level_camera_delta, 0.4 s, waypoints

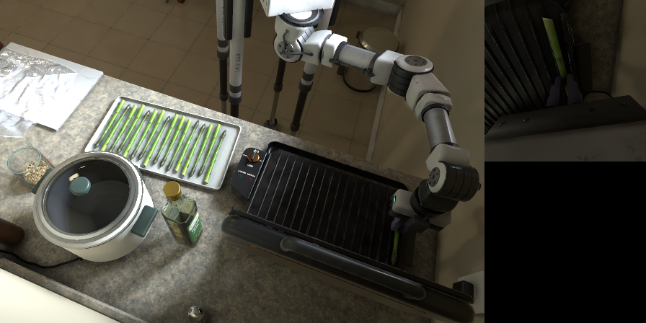R 405 753 252, -1 100 -6, 94 -1 -34, 9. Base. Camera 1756, 3 87 49, 100 -3 0

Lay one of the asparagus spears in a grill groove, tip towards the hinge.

R500511500500500500499 B500500500
